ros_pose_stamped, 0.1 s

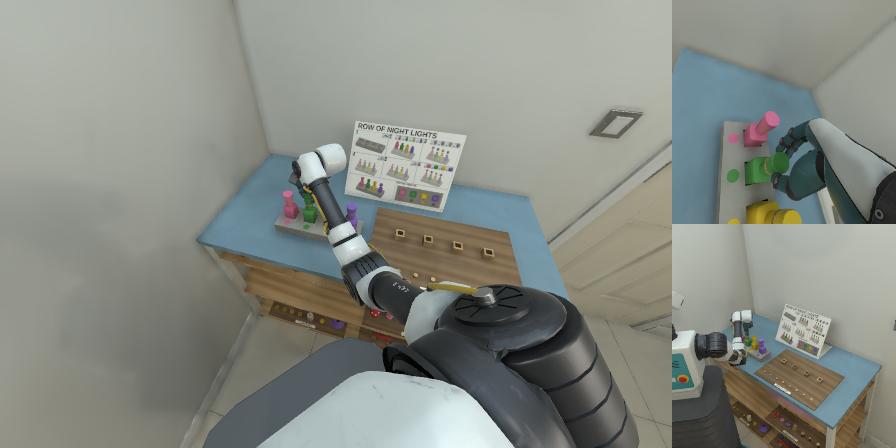R 604 -269 151, 0 1 -100, 99 12 0, 26, tips 14 26 124, 24 67 126, 6 67 125, -10 43 56, -22 42 50. Base. Head -32 49. Camera 59 -45 680, 56 -34 -76, -52 -85 0
pose: {position: {x: 0.6038, y: -0.2689, z: 0.1508}, orientation: {x: -0.664, y: -0.748, z: -0.002, w: 0.003}}
gripper: {position: 0.0258}
thumb: {thumb_x: 0.0143, thumb_y: 0.0261, thumb_z: 0.1240}
index: {index_x: 0.0243, index_y: 0.0672, index_z: 0.1256}
middle: {middle_x: 0.0063, middle_y: 0.0665, middle_z: 0.1249}
ring: {ring_x: -0.0101, ring_y: 0.0428, ring_z: 0.0556}
little: {little_x: -0.0220, little_y: 0.0422, little_z: 0.0503}
base: {forward: 0.0000, left: 0.0000, turn_left: 0.000}
head: {pan: -0.551, tilt: 0.854}

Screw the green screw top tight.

pose: {position: {x: 0.6044, y: -0.2687, z: 0.1498}, orientation: {x: -0.839, y: -0.543, z: 0.001, w: 0.002}}
gripper: {position: 0.0107}
thumb: {thumb_x: 0.0163, thumb_y: 0.0438, thumb_z: 0.1189}
index: {index_x: 0.0219, index_y: 0.0553, index_z: 0.1227}
middle: {middle_x: 0.0063, middle_y: 0.0595, middle_z: 0.1219}
ring: {ring_x: -0.0103, ring_y: 0.0432, ring_z: 0.0559}
little: {little_x: -0.0216, little_y: 0.0422, little_z: 0.0503}
base: {forward: -0.0001, left: 0.0000, turn_left: 0.000}
